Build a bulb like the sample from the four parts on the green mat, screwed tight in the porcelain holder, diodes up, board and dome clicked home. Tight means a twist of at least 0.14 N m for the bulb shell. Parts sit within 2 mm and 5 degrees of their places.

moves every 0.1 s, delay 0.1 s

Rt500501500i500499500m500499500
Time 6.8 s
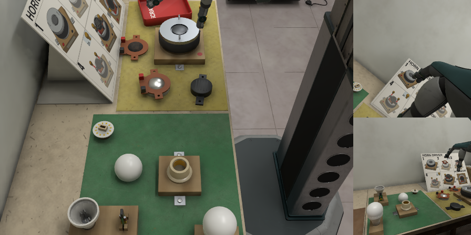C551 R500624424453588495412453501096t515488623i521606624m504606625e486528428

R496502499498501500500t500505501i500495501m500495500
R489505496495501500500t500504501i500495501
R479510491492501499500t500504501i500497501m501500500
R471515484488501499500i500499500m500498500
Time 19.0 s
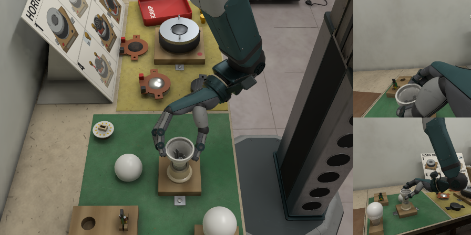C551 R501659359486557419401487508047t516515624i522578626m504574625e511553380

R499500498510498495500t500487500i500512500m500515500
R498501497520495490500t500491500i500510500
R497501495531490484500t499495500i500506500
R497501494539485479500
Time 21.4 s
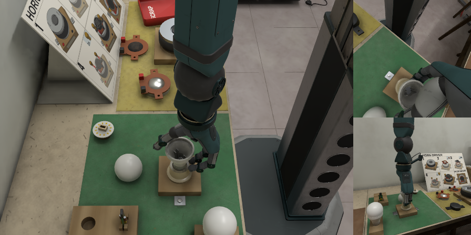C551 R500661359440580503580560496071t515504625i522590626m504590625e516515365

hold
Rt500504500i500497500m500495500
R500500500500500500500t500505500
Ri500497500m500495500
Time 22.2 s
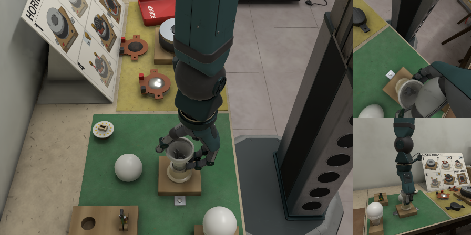C551 R500662359440580500580560500059t515510625i521585626m504582625e516515365

Rt500504500i500496500m500495500
Rt500504500i500496500m500495500
Rt500499500i500500499m501500500
Rt500504500i500498500m500499500
Rt500510499i499495499m500497499
R499500500500502500500t501514499i499492500m500495499
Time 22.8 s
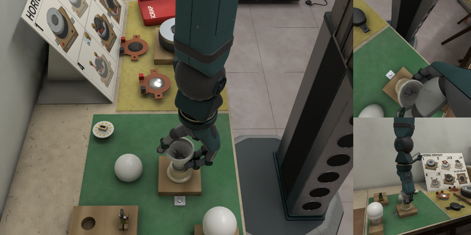C551 R500662359440580500580560500053t515512625i522583625m504578625e516515365

R500500500500511500500
R500500499500522500500t501513498i500491499m500493499
R500500498500536500500
R500500498500546500500
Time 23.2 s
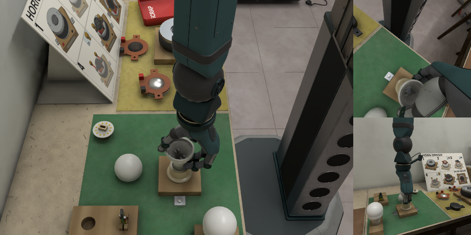C551 R500662359441580510579560487050t515515625i521581626m504577625e516515365

R499500497500551501500t501514498
R499500497500553501500
R499500498500554501500
R498500498500555501500
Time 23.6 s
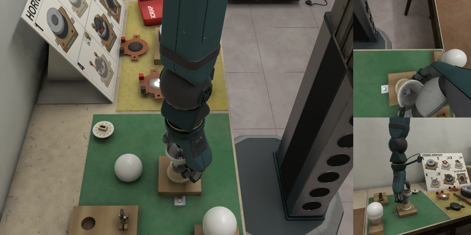C551 R500662360464580548549560437050t515513624i522580625m504576625e515517366

R498499498500556501500
R498499498500556501500
R497499498500555500500
R497499499500555500500i499494500m501496499
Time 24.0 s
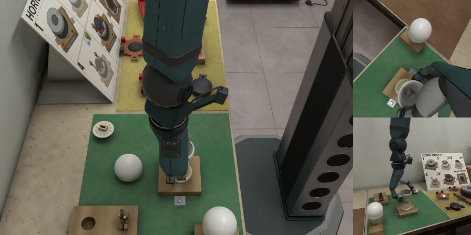C551 R501662360512580559485560422050t514513624i522580625m503576625e511517369

R497500499500556500500
R498500499500555500500
R498499500500554500500t504515499
R498500500500555500500
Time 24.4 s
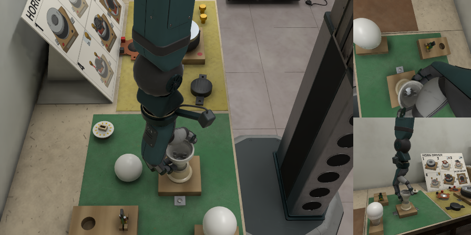C551 R502662360549580536436560453050t513513624i521579625m503576625e508517373

R498500500500554500500
R499500500500553500500
R499500500500552500500
R499500500500550500500
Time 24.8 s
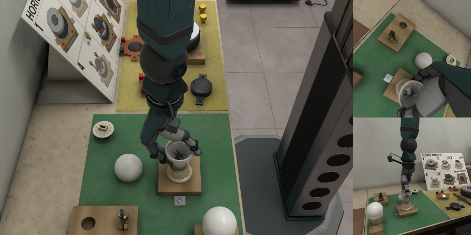C551 R502662359557580482423560523050t514513625i521580626m503577625e506516375

R499500500500550500500
R500500500500549500500
R500500499500549500500
R500500499500548500500
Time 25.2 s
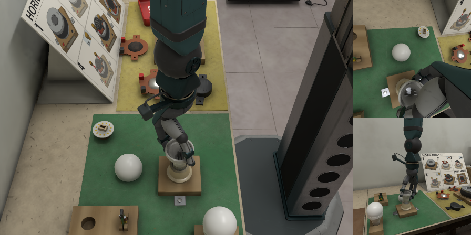C551 R501662358530580448461560570050t515513625i521580626m503577625e507515374

R500500499500547500500
R500500499500546500500
R500500499500538501500
R500500499499528501500
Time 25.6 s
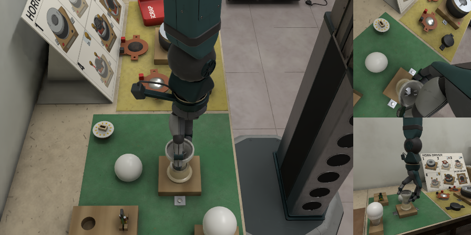C551 R501662358488580442517560578050t515514625i521580626m503577625e511515370

R499500500499516501500
hold
R498500500500500500500
hold
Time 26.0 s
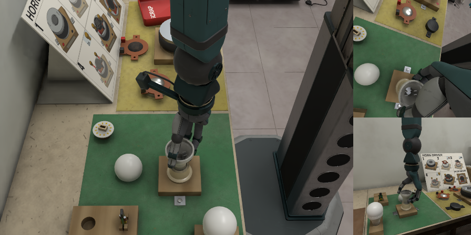C551 R501662358472580447537560571050t515514625i521580626m503577625e512515369

hold
Rt502511499i500494500
R498499500t501504500i500498500m500498500
Rt500499500i500501500m500501500
R498500501499497501500t500497500i500503500m500503500
R498500501499487501500t500495500i500504500m500505500
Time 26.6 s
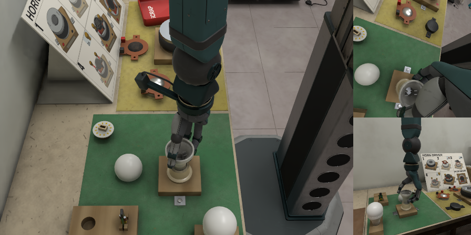C551 R500662358473580447538559571051t515514625i521582626m503578626e512515369

R498501500500474500500t501494500i500505500m501508500
R498501500500462500500t500496500i500502500m501508500
R498500500500454500500m501504500
R498499500500450500500m501500500
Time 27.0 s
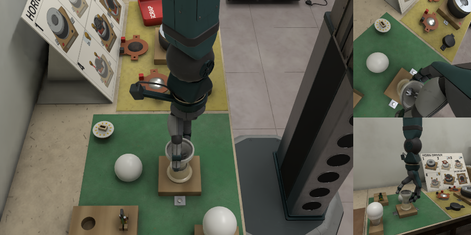C551 R500663358499580440502560580064t515508625i521586626m503587626e510515371

R497499499500449500500
R498500499500449500500t500501500
R499500498500449500500
R499500498500447500500
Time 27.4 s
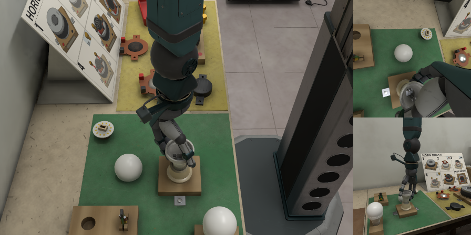C551 R501662358541580456446560559063t515508625i521586626m504586626e507515374

R499500498499446500500
R500500498500445500500
R501500497500445500500
R501500497500444500500
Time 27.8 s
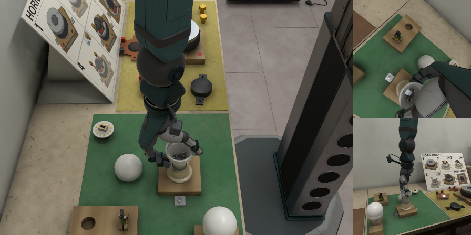C551 R501662359560580500420560500063t515508625i521586626m504586626e506516375

R502499498500443500500
R502499498500443500500
R502500498500442500500
R503500499500442500500
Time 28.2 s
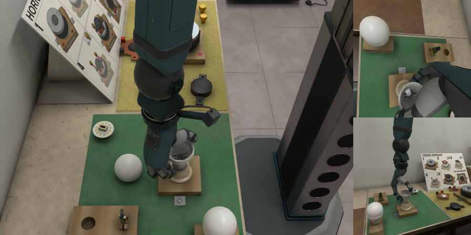C551 R501662359539580546449560439063t515508625i521586626m504586626e509517372

R503499500500442500500
R503499501500442500500
R503500502500442500500
R503500502500442500500
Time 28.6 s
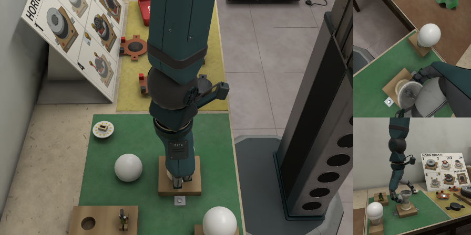C551 R501662360488580559516560422063t515508625i521586626m504586626e513517368

R502500502500443500500
R502500503500445500500
R501500503500447500500
R501500502500455500500
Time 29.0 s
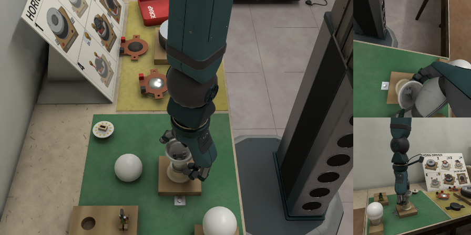C551 R500662360447580529569560461063t515508625i521586626m504586626e516516365

R500500502500466500500
R500500501500481500500
hold
hold
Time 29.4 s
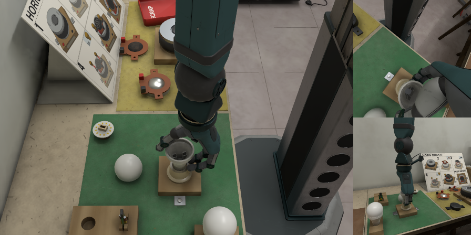C551 R500662359440580505579560493063t515508625i521586626m504586626e516515365

hold
Rt500503500i500496500m500495500
hold
Rt500503500m500495500
Rt500503500i500496500m500494500
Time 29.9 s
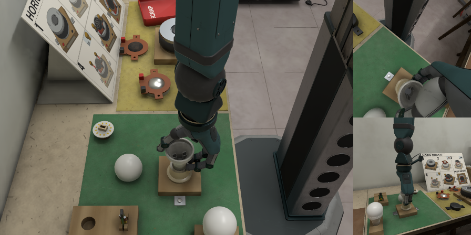C551 R500662359440580505579560492057t515510625i521583626m504582626e516515365

Rt500503500i500496500m500494500
Rt500499500i500495500m500494500
Rt500501499i500499499m500499499
Rt501507499i500496499m500498499
Rt501513499i500493499m500497499
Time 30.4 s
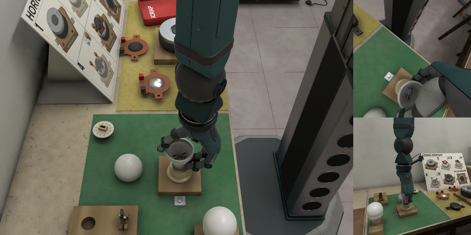C551 R500662359440580505579560492053t515511624i521580625m504577626e516516365

Rt501513499i500492500m500496499
R500499500500506500500t501514499i500490499m500493499
R500499500500518500500
R500500499500532500500
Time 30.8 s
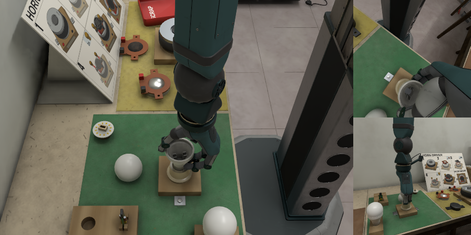C551 R500662359441580510579560487050t515513624i522580625m504577626e516516365

R499500498500545500500
R499500498500552500500
R499500498500555500500
R498500498500556500500
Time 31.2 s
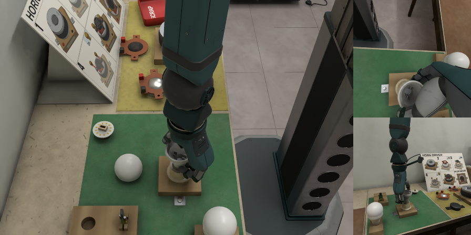C551 R500662360461580546552560439050t515513624i522579625m504577626e516517365

R498500499500556501500
R498499499500557501500
R498499500500558500500
R497500500500558500500
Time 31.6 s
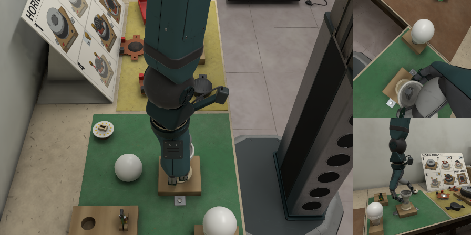C551 R501662360510580560487560421050t514513624i522579625m504577626e512518368

R498500500500557500500
R498499501500557500500
R498499501500556500500
R499500501500556500500
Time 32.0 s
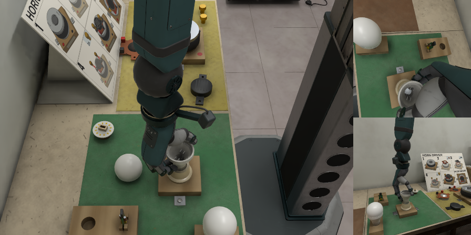C551 R502663360552580531431560459050t514512624i522579625m504577626e508518372

R499500501500555500500
R500500501500555500500
R500500501500554500500
R501500501500553500500t504514498i499492499m501494498
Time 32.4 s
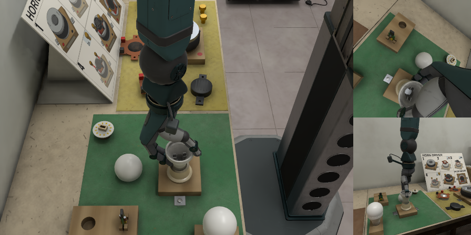C551 R502663359559580488422560516050t514513624i522579625m503577626e506516375

R501500501500552500500
R501500500500551500500
R501499500500550500500
R501499500500550500500
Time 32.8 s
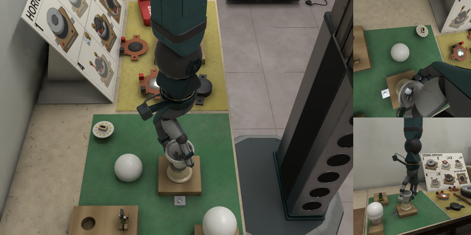C551 R501663358527580446464560571050t515513624i521579625m503577625e507516374

R501500499500549500500
R501500499500543500500
R501499499500534500500
R500499499500521500500
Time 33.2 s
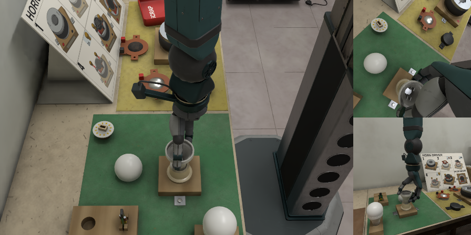C551 R501663358487580441517560578050t515513624i521579625m504577625e510516371

R499499500500509500500
R499499500
hold
hold
Rt501506500i500495500m501497499
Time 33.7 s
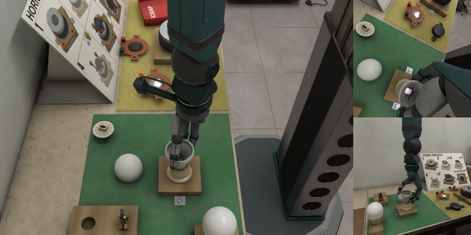C551 R501663358480580444528559575050t515514624i521580625m504577626e511515369

Rt500501500i500500501m500500501
R499498501t500498500i500502500m500502500
R499498501t500496500i500504500m500504500
R501494504499500501500t500490500i500510499m500513499
R503488509499501501500t500488500i500511500m500515499
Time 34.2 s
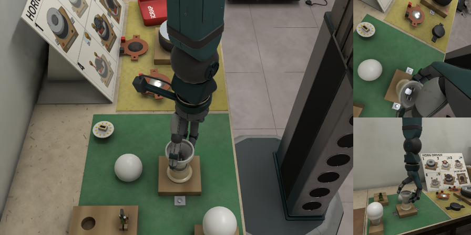C551 R500662359480580444528560575057t515510624i521583626m504581626e511515370

R505482513500502500500t500493500i500507500m500510499
R506479515i500502500m500503500
R506482513500501500500
R504487510500501500500
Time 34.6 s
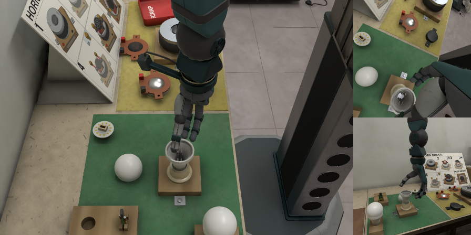C551 R502654364478580444529560574076t515501624i521592625m504593625e510508372

R502493505
hold
R500499500
hold
hold
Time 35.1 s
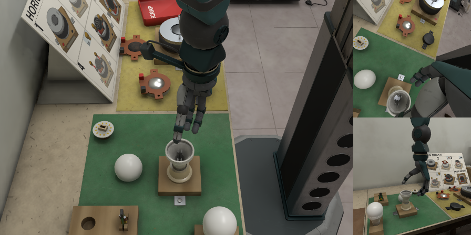C551 R503652366478580444530560574076t515501624i521592625m504592625e510504373

Rt500499500i499502500m500494499
Rt500495500i497507500m501474490
Rt500490499i495511499m501459473
Rt500489499i495510499m502462457
Rt500491499i497506499m503480463
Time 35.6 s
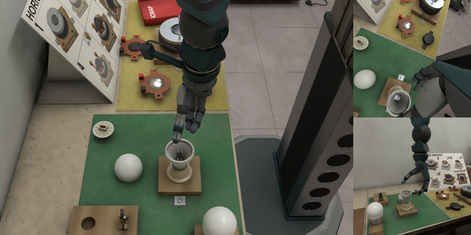C551 R503651366478580444530560574071t515496624i518599625m503565614e510504373

Rm502493478
Ri500501500m500498491
hold
Rt501505501i500495501
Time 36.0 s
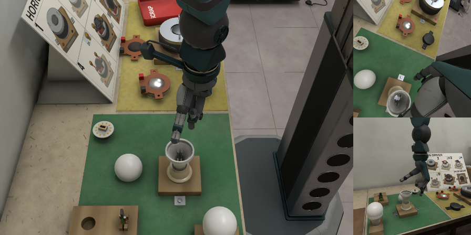C551 R503651366478580444530560574072t515488623i515605624m506544576e510504373

R496496497498495502500t501516501i500488501
R492491493496489505500t500516501i499487501
R487487487493481509500t500513500i500491499
R482484483492474513500t500511500i500491499
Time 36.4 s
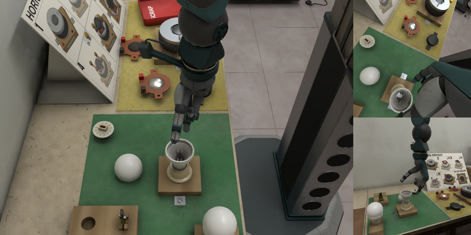C551 R501650364480577440521563574052t516501624i515593626m506544575e510502373

R478485479492469517500t500507500i500491500
R476488477494466521500t500505500i500494500
R476492476496465523500t500503500m500500499
R476496474498466525500t500507500i500494500m500500498
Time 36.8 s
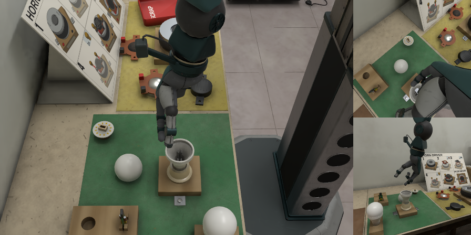C551 R493643355493567426472570565037t515511624i515582625m506544575e508500375

R476502474499467527500t500501500i500497500m500499500
R476507474501468529500i500501500
R478515474503470529500i500503500m500500501
R480523475504473529500i500502500
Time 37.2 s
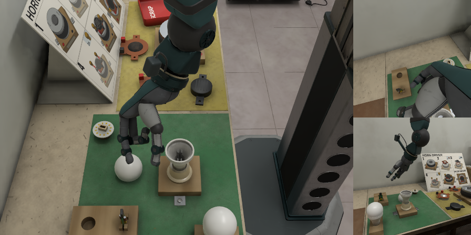C551 R483643343506566425420548536033t515514624i515579625m506543574e507508375

R483530478504478526500
R486533482504482522500
R490527488504488517500
R493518493502492512500
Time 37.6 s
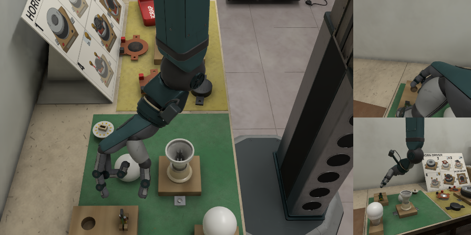C551 R475655333504573432401511506035t515513624i515581625m506544574e507528374

R497509497501496506500
hold
hold
hold
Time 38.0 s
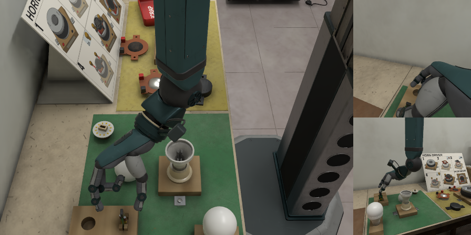C551 R473660331501575434400500498035t515513624i515581625m506544574e508535375

R500509501498501500500t500512500i500488500
R500517501497502500500
R500518501t500512500i500488500
R499514501t500510500
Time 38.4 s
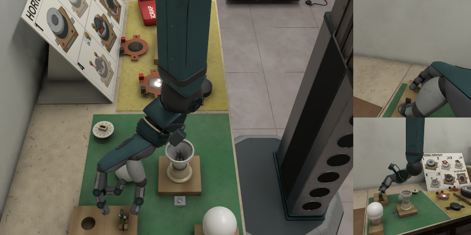C551 R473665332500574432400500500020t515522624i515571625m506544574e509540376

R500508501t500503500i500495500
R500503501t500503500i500495500
Rt500501499i500497499
Rt500507498i501493498m500500498
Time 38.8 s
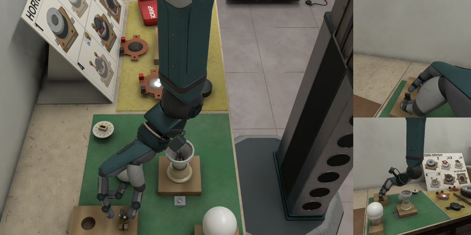C551 R473668332500574432400500500012t515528625i515565626m506544574e510544376

Rt500501500i500498500m500500499
Rt500502501i500498501m500500501
Rt500501501i500499501m500500501
Rt499504500i500496500
